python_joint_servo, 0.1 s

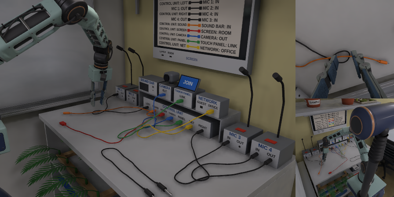R joints 18 55 51 91 -35 50 -46, 552 209 898, -3 24 -97, -100 8 5, 36. Torso joints 370. Base. Camera -6 -883 1309, 59 74 -32, 78 -62 0
arm.servo_j([0.320, 0.968, 0.898, 1.580, -0.612, 0.875, -0.796])
arm.gripper.move(0.036)
torso.move(0.370)
base.move(0.000, 0.000, 0.000)

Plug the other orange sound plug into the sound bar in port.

arm.servo_j([0.324, 1.044, 0.982, 1.547, -0.609, 0.966, -0.990])
